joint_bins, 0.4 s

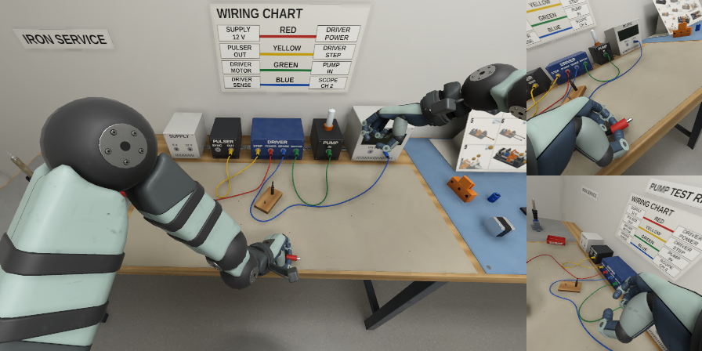R joints 154 41 19 88 8 -49 -32, 540 -241 256, -18 40 -90, 91 42 0, 11, tips 14 22 90, 14 57 92, 6 36 62, -9 33 55. L joints 130 -8 36 128 10 41 26, 392 -69 11, -6 -50 -87, -99 13 -1, 2, tips 15 -28 90, 16 -47 91, 6 -37 53, -8 -35 48. Torso joints 634. Base. Head 0 45. Camera 136 -2 568, 70 0 -71, 0 -100 0

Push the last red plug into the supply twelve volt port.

127 128 128 128 128 128 128 37 128 128 128 128 128 128 128 128 128 128 128 128 160 125 146 138 172 102 207 0 127 129 128 127 127 129 128 128 128 128 128 128 128 128 128 128 128 128
